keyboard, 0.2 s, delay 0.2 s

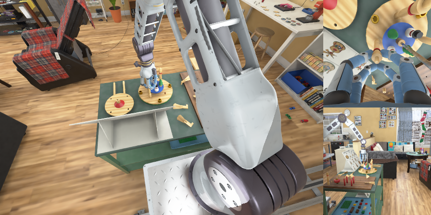R -66 559 544, 6 100 -5, 54 0 84, 13, tips 18 -15 146, 18 14 146, -18 5 146, -18 -5 146. Base. Camera 703, 0 82 57, 100 0 0

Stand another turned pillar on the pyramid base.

> d1 f4 s1 x13
